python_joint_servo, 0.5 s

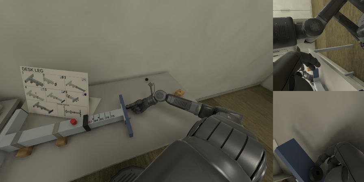R joints -8 60 -7 110 100 -44 99, 405 -249 59, 33 94 0, 30 -11 -95, 19, tips 11 24 124, 19 72 125, 6 45 65, -10 42 58, -22 41 52. L joints -49 60 60 111 -46 104 31, 215 391 174, 49 -57 -66, 77 64 1, 81, tips 15 2 124, 23 -94 125, 6 -95 125, -10 -41 66, -22 -40 59. Torso joints 285. Base. Head -37 42. Camera 78 -50 579, 56 -45 -70, -61 -79 3
right.servo_j([-0.148, 1.046, -0.115, 1.915, 1.748, -0.776, 1.733])
right.gripper.move(0.019)
right.move_thumb(0.011, 0.024, 0.124)
right.move_index(0.019, 0.072, 0.125)
right.move_middle(0.006, 0.045, 0.065)
right.move_ring(-0.010, 0.042, 0.058)
right.move_little(-0.022, 0.041, 0.052)
left.servo_j([-0.856, 1.045, 1.053, 1.943, -0.804, 1.816, 0.544])
left.gripper.move(0.081)
left.move_thumb(0.015, 0.002, 0.124)
left.move_index(0.023, -0.094, 0.125)
left.move_middle(0.006, -0.095, 0.125)
left.move_ring(-0.010, -0.041, 0.066)
left.move_little(-0.022, -0.040, 0.059)
torso.move(0.285)
base.move(0.000, 0.000, 0.000)
head.move(-0.652, 0.739)

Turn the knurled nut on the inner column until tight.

right.gripper.move(0.000)
right.move_thumb(0.004, 0.041, 0.124)
right.move_index(0.028, 0.055, 0.124)
right.move_middle(0.006, 0.044, 0.067)
right.move_ring(-0.010, 0.042, 0.060)
right.move_little(-0.022, 0.041, 0.055)
left.gripper.move(0.082)
left.move_index(0.023, -0.095, 0.125)
left.move_middle(0.006, -0.096, 0.125)
left.move_little(-0.021, -0.040, 0.058)
